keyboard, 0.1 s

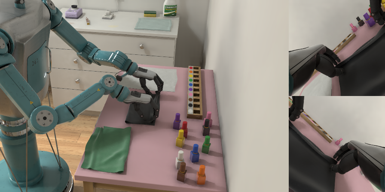R 44 775 1157, 37 93 -4, 92 -38 -10, 23, tips 15 28 124, 21 66 126, 4 66 125. L 68 774 1357, 37 93 -5, -92 38 13, 23, tips 15 -28 125, 21 -66 125, 4 -66 125. Base. Camera 1560, 1 51 86, 100 -3 0

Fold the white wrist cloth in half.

R> d5 w2 q1 L> d5 s2
